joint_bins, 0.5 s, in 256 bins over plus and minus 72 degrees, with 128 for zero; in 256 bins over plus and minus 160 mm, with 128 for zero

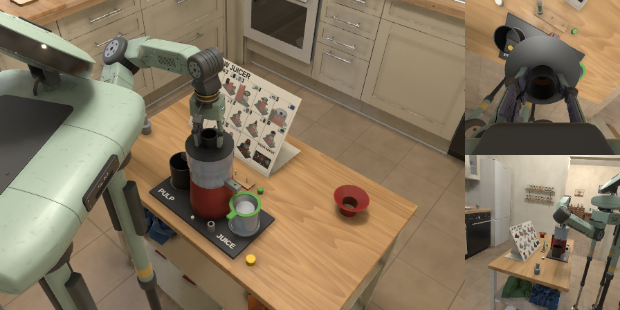R joints -16 108 56 126 55 105 62, 412 -247 290, 0 0 -100, -4 -100 0, 48. Torso joints 617. Base. Camera -441 -549 1100, 69 19 -70, 26 -97 -1

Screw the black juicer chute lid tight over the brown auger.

127 129 128 129 128 127 218 83 129 128 128 128
